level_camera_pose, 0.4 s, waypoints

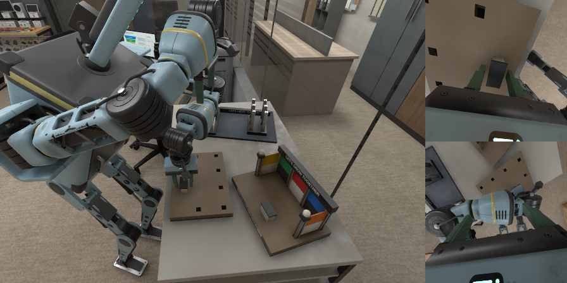R -19 311 632, 0 100 0, -26 0 -97, 110. L -104 644 535, 1 100 0, -100 1 -9, 46. Base. Camera 699, 0 63 77, 100 -1 0
R495578408500600500474500403110 L474661384501600500400501491046 B500500500

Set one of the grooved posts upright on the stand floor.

L474659384501600499400501490046 B499500500
